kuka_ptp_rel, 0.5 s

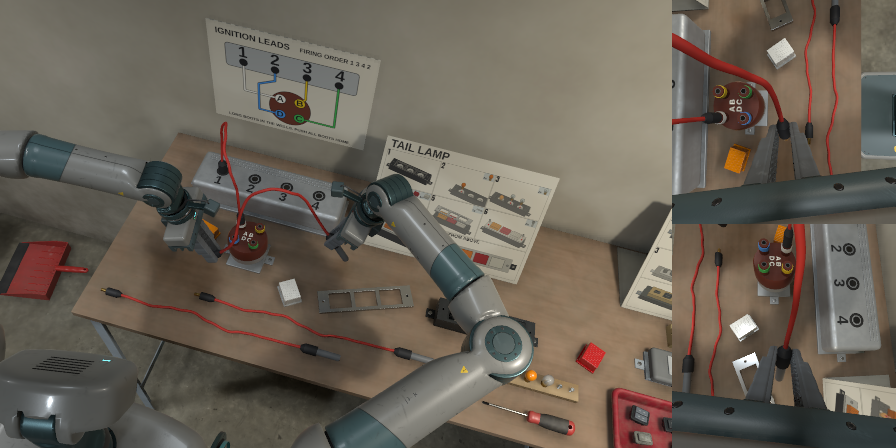R joints 104 49 -96 99 -71 73 -33, 644 -213 168, 11 37 -92, 98 -16 5, 21. L joints 110 32 -102 117 -79 65 2, 538 40 148, 10 -27 -96, -99 -15 -6, 17. Torso joints 617. Base. Camera -49 -296 1221, 57 7 -82, 25 -96 9

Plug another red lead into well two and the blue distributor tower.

R: PTP_REL {A1 -7.41, A2 -8.90, A3 6.16, A4 -11.88, A5 6.60, A6 -12.30, A7 -3.88}
R: GRIP(1.1)
L: PTP_REL {A1 -6.43, A2 8.77, A3 3.61, A4 2.77, A5 -2.99, A6 -12.77, A7 -2.97}
L: GRIP(0.1)
